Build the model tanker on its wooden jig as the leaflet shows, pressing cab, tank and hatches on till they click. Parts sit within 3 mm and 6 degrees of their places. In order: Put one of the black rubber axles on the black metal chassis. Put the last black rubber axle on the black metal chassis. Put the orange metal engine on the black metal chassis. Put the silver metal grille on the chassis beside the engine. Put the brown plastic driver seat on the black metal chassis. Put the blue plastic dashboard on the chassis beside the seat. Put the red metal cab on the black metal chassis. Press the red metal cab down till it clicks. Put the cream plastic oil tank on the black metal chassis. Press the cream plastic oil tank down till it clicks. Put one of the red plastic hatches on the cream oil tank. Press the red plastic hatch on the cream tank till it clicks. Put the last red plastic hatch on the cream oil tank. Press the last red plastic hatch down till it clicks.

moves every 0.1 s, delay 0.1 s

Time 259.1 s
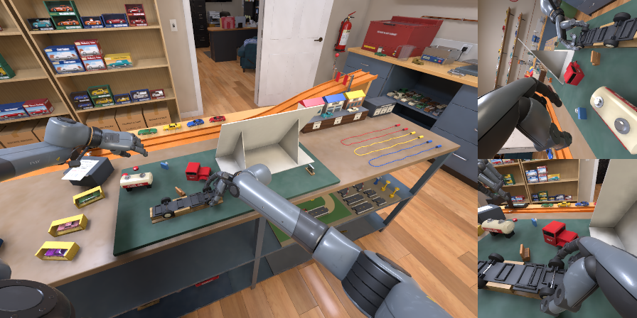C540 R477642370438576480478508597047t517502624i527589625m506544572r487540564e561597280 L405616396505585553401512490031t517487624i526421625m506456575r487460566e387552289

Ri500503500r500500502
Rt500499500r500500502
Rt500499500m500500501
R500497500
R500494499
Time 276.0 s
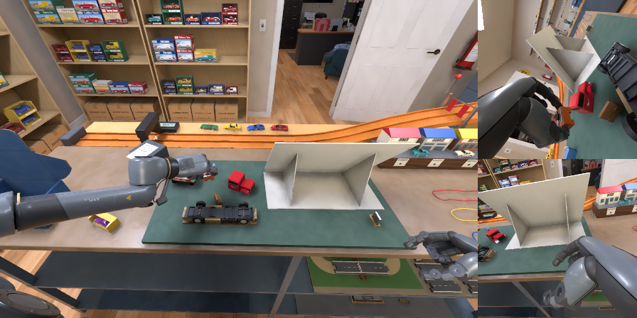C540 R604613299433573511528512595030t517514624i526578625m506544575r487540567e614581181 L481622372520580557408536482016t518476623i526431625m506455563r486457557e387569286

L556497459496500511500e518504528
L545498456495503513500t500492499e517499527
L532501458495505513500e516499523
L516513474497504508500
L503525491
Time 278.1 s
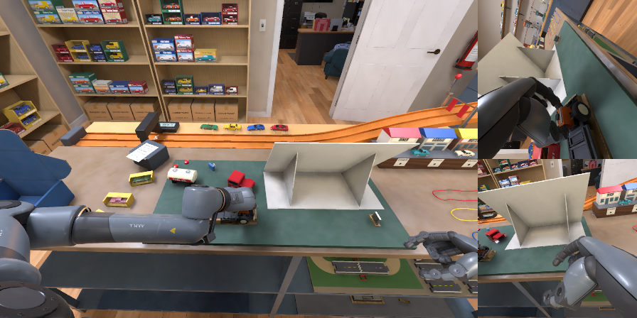C540 R604613299433573511528512595030t517514624i526578625m506544575r487540567e614581181 L506636349503586550402513483016t516476623i526431625m506455563r486457557e397579296

L500504500
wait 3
Lt501496499i499504499
Lt500501500i500501500
Li500499500
Lt500501500i500498500
Lt500502500i500498500
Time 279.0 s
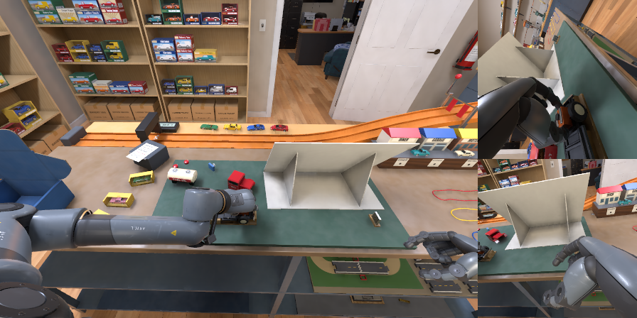C540 R604613299433573511528512595030t517514624i526578625m506544575r487540567e614581181 L506637349503586550402513483020t516478623i526428625m506455563r486457557e397580295

L500501500t500503500i500497500
Lt500505500i500496500m500501504r500501504
L500500500m500502507r500502506
Lm500501509r500502507
Lt501501500r500501505
R501499503 L500498500m500499504r500500504
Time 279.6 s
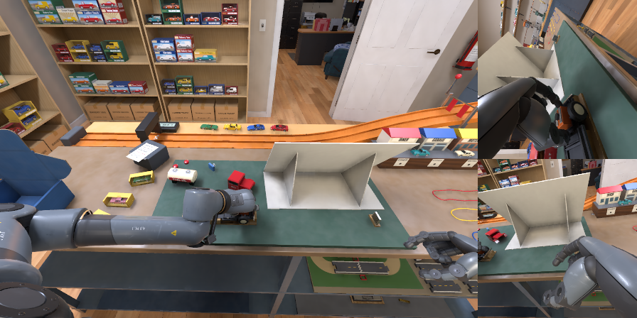C540 R604613299433573511528512595030t517514624i526578625m506544575r487540567e614581181 L506637349503586550402513483025t516483623i526425625m506457572r487460564e397580295

R503499507 L500496500m500499503
R506500516500499500500 L498491501500499500500m500500502
R509502528500498500500 L496485503500497500500
R513507539500498500500 L490479508500493499500t500495500i500505500
R516513547500497499500 L480475514500487497500t500490500
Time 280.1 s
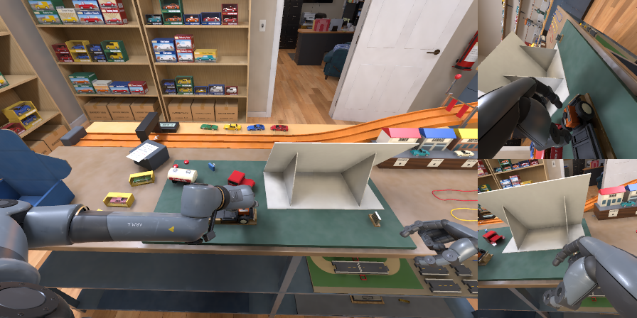C540 R608615310432573509526512596030t517514624i526578625m506544575r487540567e619582193 L503631351501586551403514478024t517482623i526426625m506456575r487460566e395577295

R517518551500497499500 L469475520501480496500t500495500i500505500
R517522552501498500500 L461478526502475495500t500496500i500505500
R516526549501498499500 L461484526503475495500t499500500i500503500
R514529545500498499500 L466492522503478496500t500497499i500504499m500500499e494498491
R512528538500498499500 L475497516502484497500t500499500i500502500m500499500
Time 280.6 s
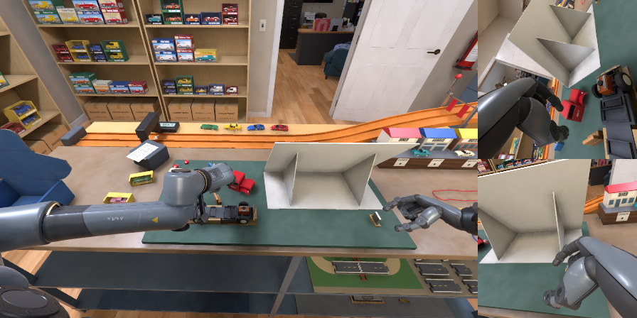C540 R617627336432573505520513597030t517514624i526578625m506544575r487540567e620589224 L484621363488585551422523442013t517475623i525433625m506456575r487460566e390573289

R509525529 L486500510501490499500t500499500i500502500m500499500
R506519518501499499500 L493501505501495500500t500496499i499505499m500500499r500500499
R503511509 Lt500500501i500501500m500501500r500500501
R501505503 Lt501497499i500503499m500501499r500500499
R500502501 Lt500501501i500498501m500500501r500500501
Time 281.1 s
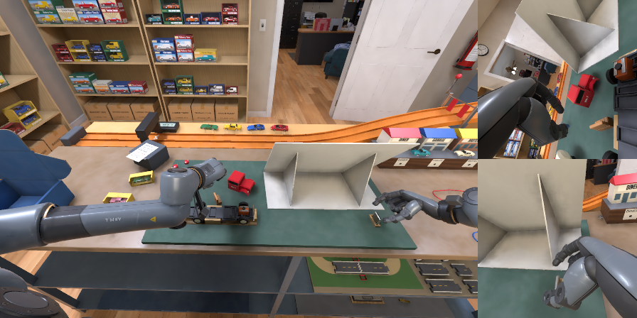C540 R620635345432573504518512598030t517514624i526578625m506544575r487540567e617592236 L480621366484585551428525435009t517473623i525437624m506456574r487460566e389573288

hold
hold
Li500499500
R501502499
R502506499500501500500 L500500499
R501511499t500501500i500498500
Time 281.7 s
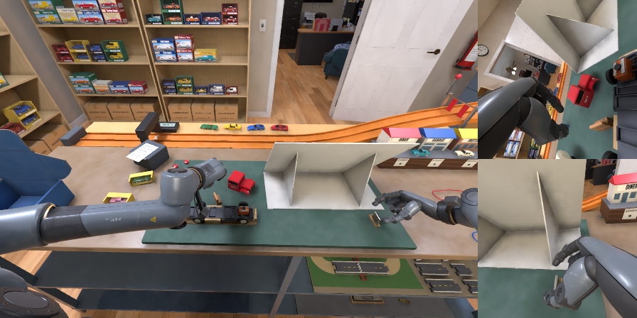C540 R620636345432573504519512598030t517514624i526578625m506544575r487540567e617592236 L480621366484585551428525435011t517473624i525435625m506456575r487460567e389573288

R501515499t500505499i499494499m500500498r500500498
R501514500t500502500i500497500m500500499r500500499
R500510500t500502500i500497500
R500505500i500501500m500500501r500500501
hold
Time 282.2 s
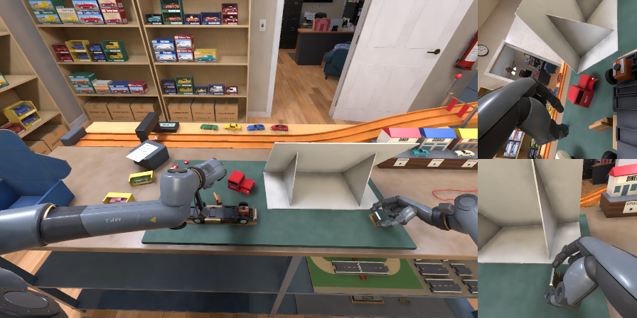C540 R621643345432573505520512597025t517517624i526574625m506544574r487540566e615595237 L480621366484585551428525435011t517473624i525435625m506456575r487460567e389573288

L500500500
Rt500502500i500497500
Rt500505500i500496500
Ri500496500
Rt500504500i500496500
Rt500504500i500496500
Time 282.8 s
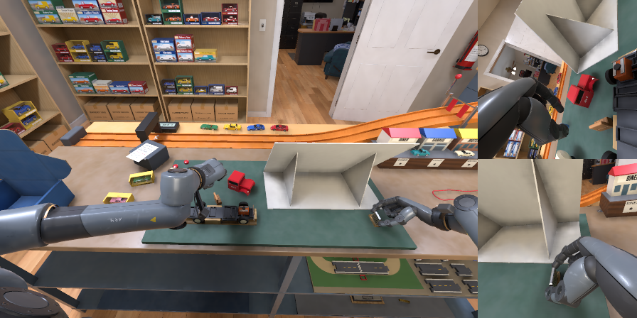C540 R621643345432573505520512597018t517522624i526570625m506544575r487540567e615595237 L480621366484585551428525435011t517473624i525435625m506456575r487460567e389573288

Rt500504500i500496500
Rt499500500i500499500
Rt500504499i500496499m500500499r500500499
Ri500495499m500500497r500500497
Rt501506499i500494499
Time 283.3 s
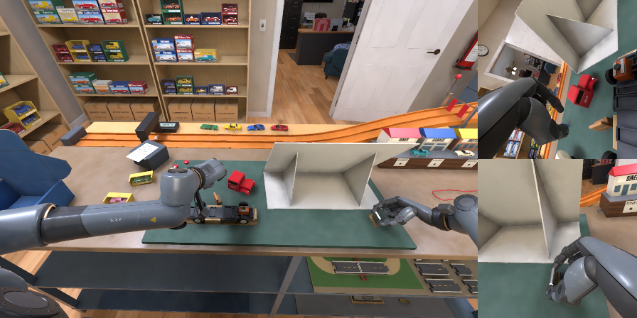C540 R621643345432573505520512597016t517524623i525568625m506544574r487540565e615594237 L480621366484585551428525435011t517473624i525435625m506456575r487460567e389573288

Rm500500497r500500497
Rm500500497r500500497
Rm500500497r500500497
Rm500500497r500501498
hold
R500499500
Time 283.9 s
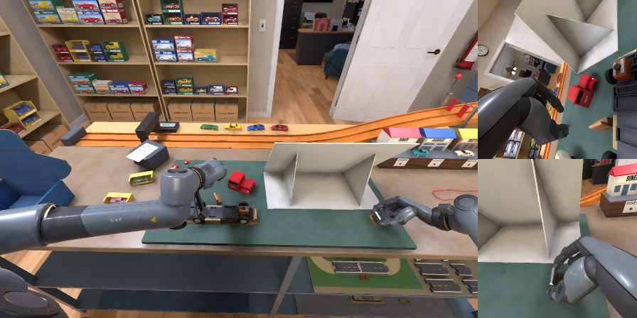C540 R621643345432573505520512597015t517524624i525568625m506544568r487541561e615594237 L480621366484585551428525435011t517473624i525435625m506456575r487460567e389573288

R500498500
R500496500
R500495500
R500495500
R500495500
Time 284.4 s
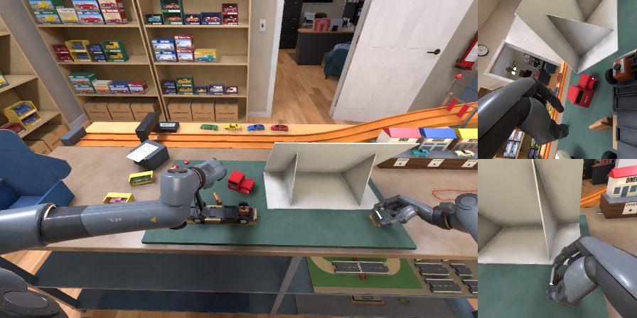C540 R621641345432573505520512597015t517524624i525568625m506544568r487541560e615594237 L480621366484585551428525435011t517473624i525435625m506456575r487460567e389573288

R500495500
R499495499
R499495499
R498495498
R496495497
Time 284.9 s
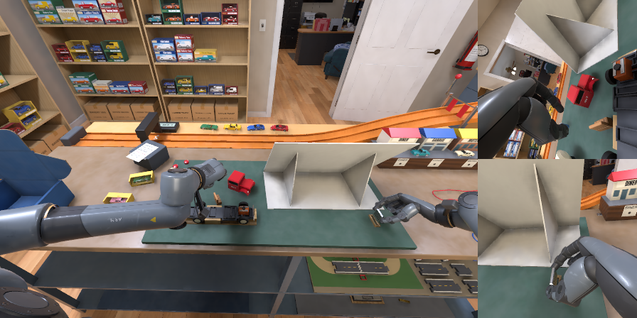C540 R620638345432573505520512597015t517524624i525568625m506544568r487541560e616593236 L480621366484585551428525435011t517473624i525435625m506456575r487460567e389573288

R492494494
R487492492
R477490489
R467488487
R456486487e505497475
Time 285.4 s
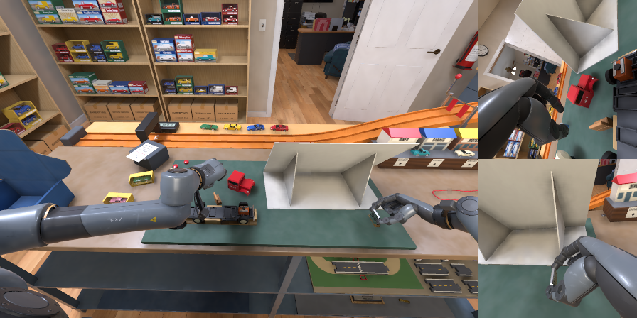C540 R610634340432574505520512597015t517524624i525568625m506544568r487541560e617594226 L480621366484585551428525435011t517473624i525435625m506456575r487460567e389573288

R448485488
R443487490
R441488492500501500500
R439491495
R439492497
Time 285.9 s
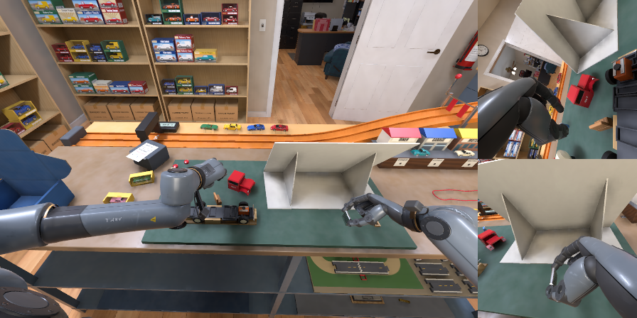C540 R580627336433574506521511597015t517524624i525568625m506544568r487541560e618594219 L480621366484585551428525435011t517473624i525435625m506456575r487460567e389573288

R438494500
R439495502
R439497505
R439499507
R440502509
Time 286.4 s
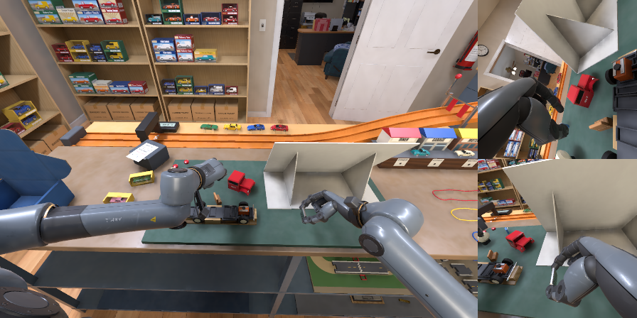C540 R546625338433574505521512597015t517524624i525568625m506544568r487541560e609605229 L480621366484585551428525435011t517473624i525435625m506456575r487460567e389573288

R442504512501501500500
R446508516501501499500
R451510518
R462511518
R474511515
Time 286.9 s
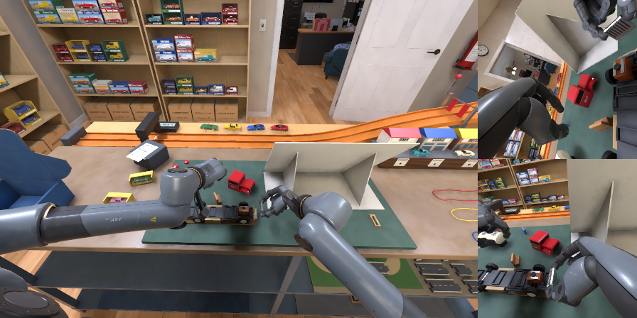C540 R519630346434574506522511597015t517524624i525568625m506544568r487541560e592614244 L480621366484585551428525435011t517473624i525435625m506456575r487460567e390573288

R486508511
R494504507
hold
R500501500
hold
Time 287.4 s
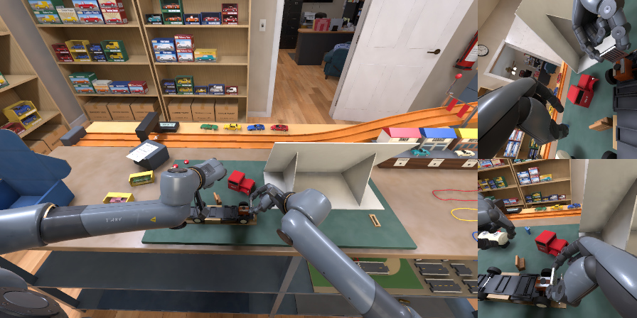C540 R515632350433574506522511597015t517524624i525568625m506544568r487541560e588614247 L480621366484585551428525435011t517473624i525435625m506456575r487460567e389573288

hold
R501500500
R502501500500501500500
R503503500t502505499m500500499r500500499
R502505500
R501505500
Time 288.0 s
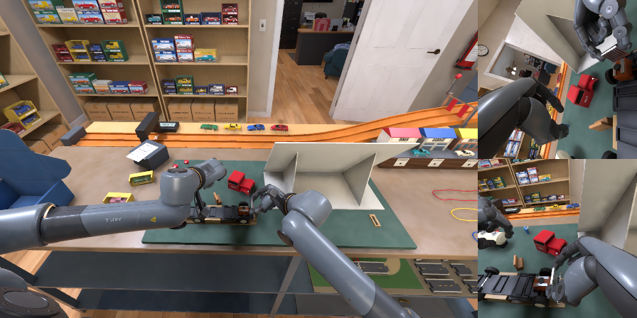C540 R516634350434574507523511597015t517524623i525568625m506544567r487541560e588615246 L480621366484585551428525435011t517473624i525435625m506456575r487460567e389573288

R500505500
R500506500
R500506499
R500504499
R500504500499500500500
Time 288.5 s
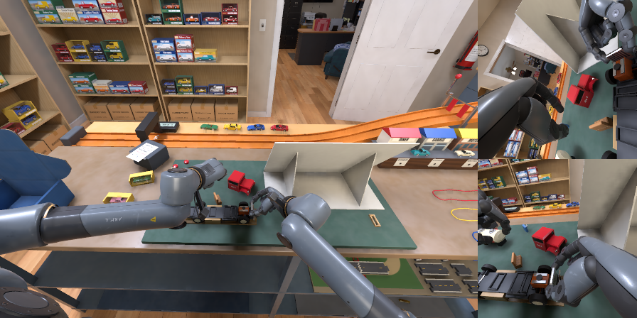C540 R516637350434574507523511597015t518524623i525568625m506544567r487541559e588615245 L480621366484585551428525435011t517473624i525435625m506456575r487460567e389573288

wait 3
Rt501503500i500498500
Rt500499500i500499500
Ri500501500
Rt500498500i500502500
Rt500498500i500503500
Rt500497500i500503500
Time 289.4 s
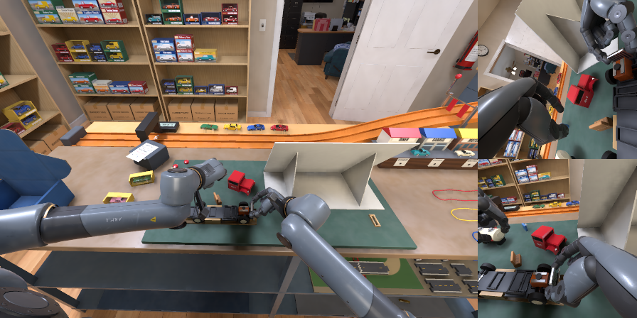C540 R516637350433574506523512597019t518522624i526569625m506544567r487541559e588615246 L480621366484585551428525435011t517473624i525435625m506456575r487460567e389573288

Rt500497500i501505500m500500503r500499503
Rm500500505r500499505
Rt499499500m500500506r500499505
Rt499499500r500500504
R500499500m500500503 L500502500
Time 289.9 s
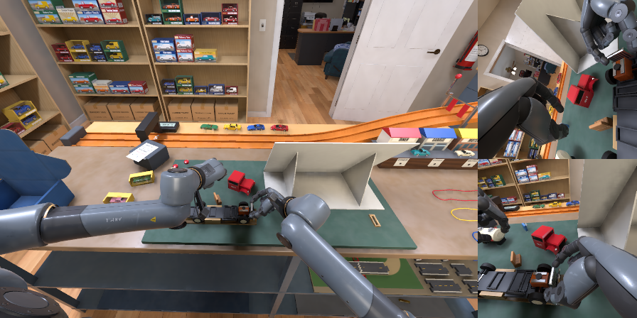C540 R516637350433574506523512597024t517519624i526575625m506544573r487540565e588615246 L480621366484585551428525435011t517473624i525435625m506456575r487460567e389573288

R500497500 L500506500
R501492499 L500512500
R502487499 L500517500
R507482498 L500520500
R515476496 L500521499
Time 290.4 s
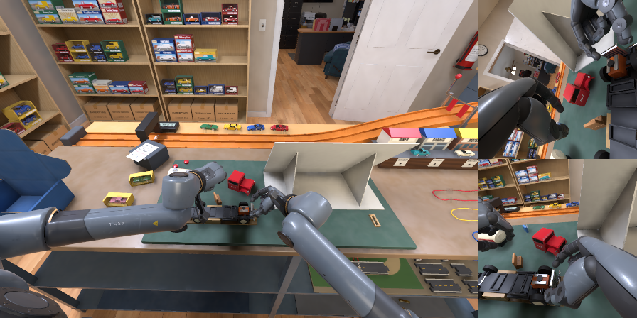C540 R516634350433574506523512597025t517518624i526575625m506544575r487540566e588615246 L480625366484585551428525435011t517473624i525435625m506456575r487460567e390577287

R523473493e520489496 L500518499
R530473490 L500511500
R531478490 L501505500
R527485491 L500502499
R520491494
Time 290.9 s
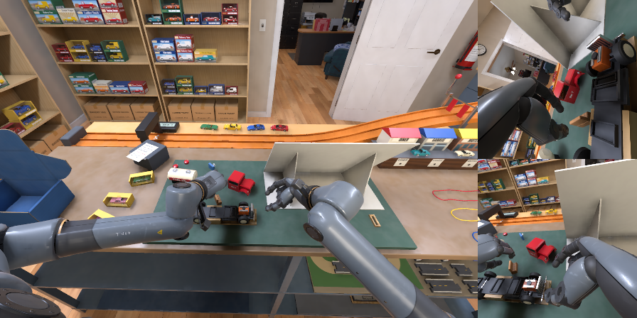C540 R530620345433574507523512597025t517518624i526575625m506544575r487540566e600609241 L480633366484585551428525435011t517473624i525435625m506456575r487460567e391582286

R512496497
R506499499
hold
hold
hold
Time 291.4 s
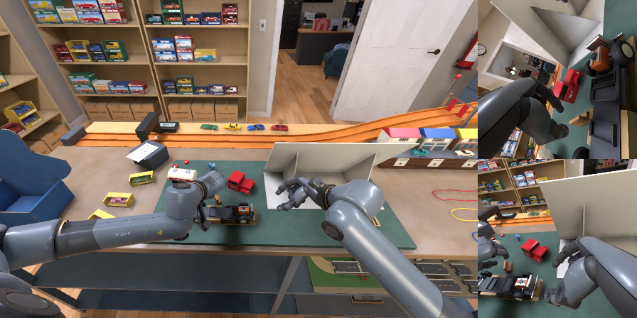C540 R535618344433574506523512597025t517518624i526575625m506544575r487540566e602608240 L480633366484585551428525435011t517473624i525435625m506456575r487460567e391582286

L500503500
L501506500t500497500i500503500
L501511500t500495499i500504499m500500499r500500499
L501514500t500497500i500502500m500501500r500501500
L500514500t500499500m500500501r500501500
L500511500m500500501r500500501
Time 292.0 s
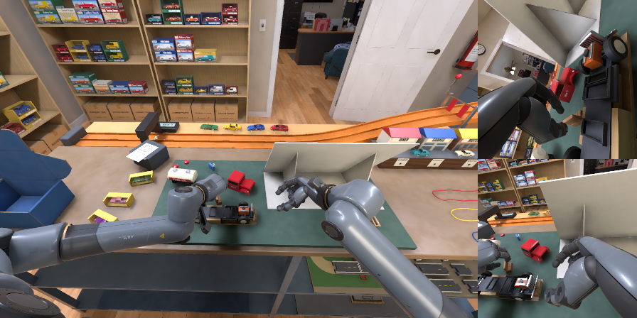C540 R535618344433574506523512597025t517518624i526575625m506544575r487540566e602608240 L480639366484585551428525435006t517469624i525437625m506457575r487460567e393586285

L500507500r500499500
L500504500
hold
hold
Lt500497500i500503500
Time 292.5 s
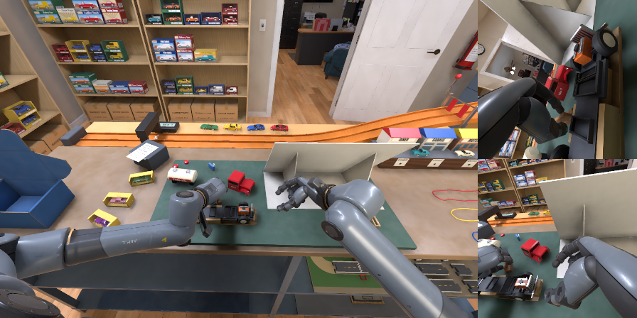C540 R535618344433574506523512597025t517518624i526575625m506544575r487540566e602608240 L481641366484585551428525435006t517469624i525437625m506456575r487459567e393587285

Lt500494500i500505500
Li500505500
Lt500495500i500506500
Lt500495500i500506500
Lt500495500i500506500
Lt501497499i500504499m500500499
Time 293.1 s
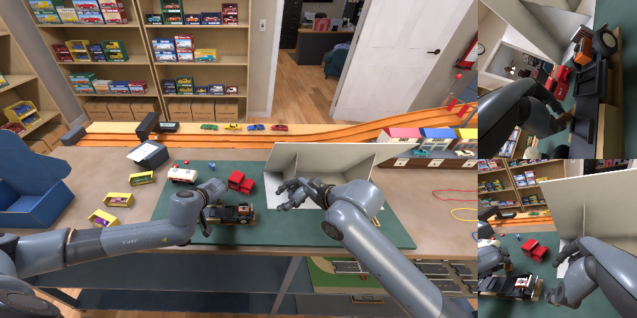C540 R535618344433574506523512597025t517518624i526575625m506544575r487540566e602608240 L481641366484585551428525435000t517463624i524444626m506456575r487459567e393587285

Lt501494498i500506497m500500497r500500497
hold
Lt501491498i499508498m500500497r500500497
Lm500500497r500500497
hold
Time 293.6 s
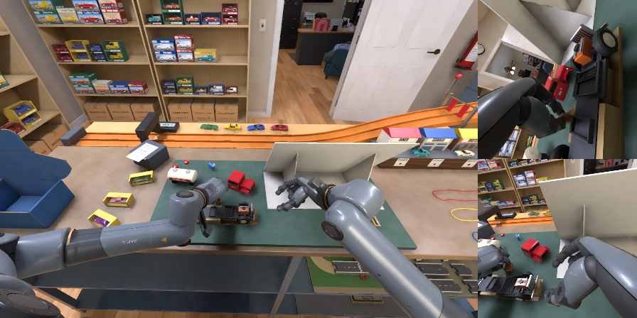C540 R535618344433574506523512597025t517518624i526575625m506544575r487540566e602608240 L481641366484585551428525435000t516462624i524445626m506456572r487459563e393587284

Li499509497m500500497r500500497
hold
L500498500
L500494499
L502484497500502500500
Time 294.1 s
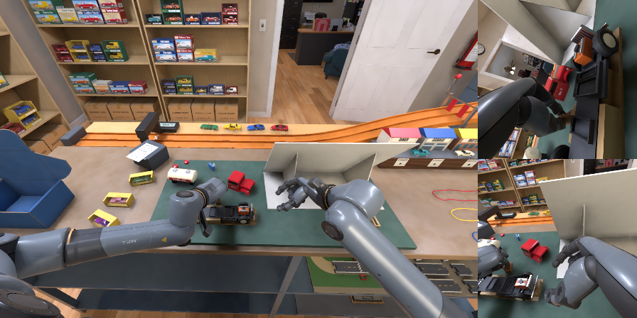C540 R535618344433574506523512597025t517518624i526575625m506544575r487540566e602608240 L481641366484585551428525435000t516462624i524446626m506456568r487459560e393586285

L504473494500504500500e492479504
L507465487500508499500t503492498m500500499r500499500e488469503
R500500499 L511463479500512499500
L514475473500516499500
L515491471500518499500
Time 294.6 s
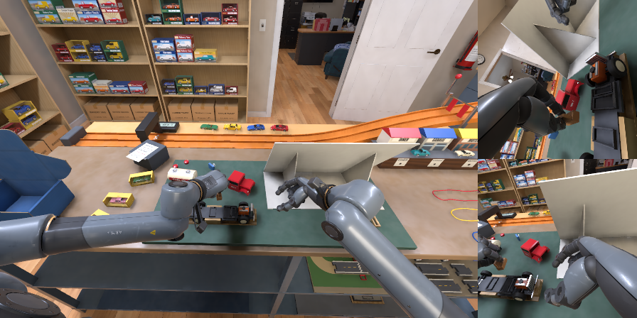C540 R535618344433574506522512597025t517518624i526575625m506544575r487540566e602608240 L485625359492585553419526447000t516462624i524446626m506456567r487458560e387572285

L513508475500515499500
L510517483500511499500
L505517491500506499500
L502511496
L501505499500501500500
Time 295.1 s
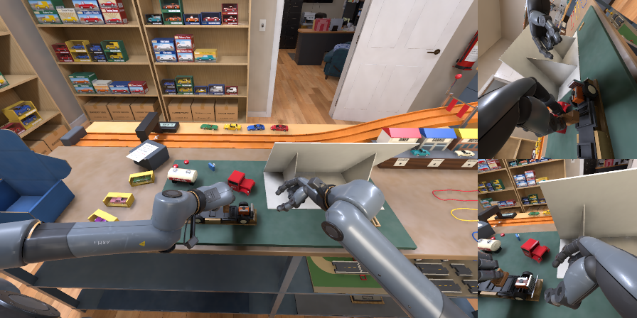C540 R535618344433574506523512597025t517518624i526575625m506544575r487540566e602608239 L490630349504585553411527464000t516462624i524446626m506456567r487458560e386574281

hold
hold
L499500500499499499500
L499500501499499498500
L500502501499499498500
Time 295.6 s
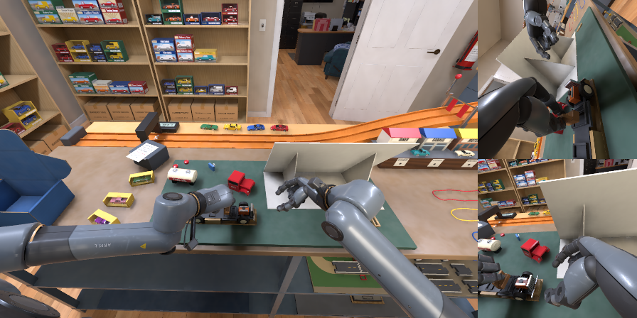C540 R535618344433574506523512597025t517518624i526575625m506544575r487540566e602608240 L490631349505585553411528464000t516462624i524446626m506456567r487458560e386575281

L500504500499499498500
L500505500
L500505500
L500505500
L500505500
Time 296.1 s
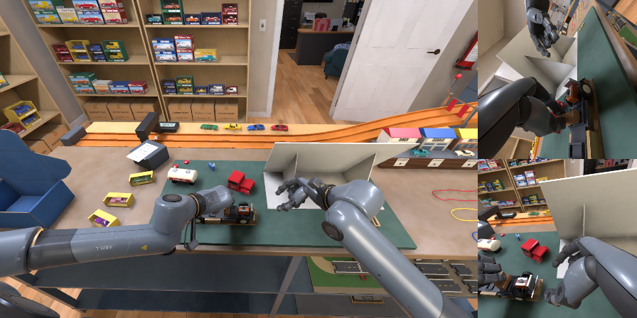C540 R535618344433574506523512597025t517518624i526575625m506544575r487540566e602608240 L490633349507585552412529463000t516462624i524446626m506456567r487458560e387577280

L500505500
hold
L500503500499500500500
Lt504492497
hold
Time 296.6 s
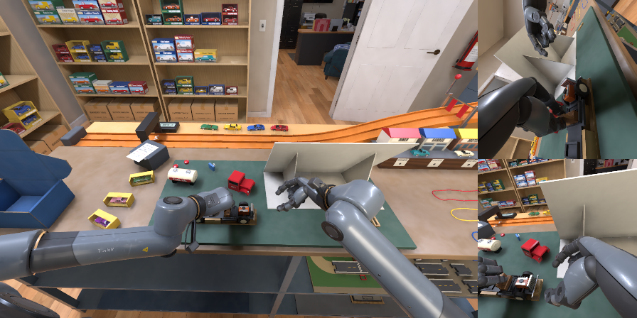C540 R535618344433574507523512597025t517518624i526575625m506544575r487540566e602608240 L490635349507585551412529463000t516462624i524446626m506456567r487458560e387578280

hold
Lt502494499i499506498
Lt501498500i500502500
Lt500501500i500499500
Li500499500
Lt500502500i500498500
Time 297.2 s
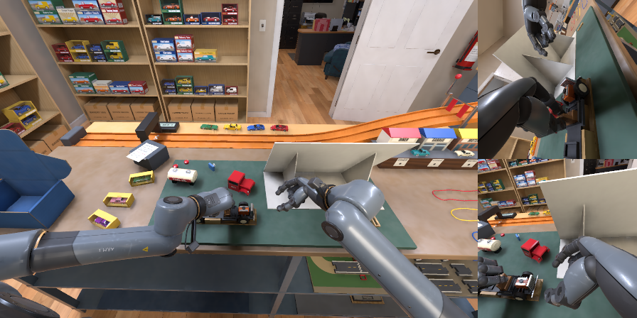C540 R535618344433574506523512597025t517518624i526575625m506544575r487540566e602608240 L490635349507586551412529463000t516463624i524444626m506456567r487458560e387578280

Lt500502500i500498500
Lt501505500i501494499m500500501r500500501
Lt501506499i501493499m500500504r500501504
Lt501504499i501495499m500500506r500501505
Li500498500m500500505r500501504
